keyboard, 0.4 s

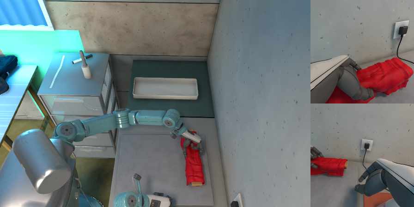R 39 1053 326, 21 85 49, 93 -2 -37, 3, tips 16 34 125, 16 60 125, 6 43 75. L 187 1108 546, 3 85 -53, -100 0 -6, 34, tips 15 -12 124, 16 -78 126, 7 -44 67. Camera 1194, 0 79 62, 100 0 0

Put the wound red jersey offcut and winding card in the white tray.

L> a20 r20 w78 q14 x15 middle 0 -1 -3
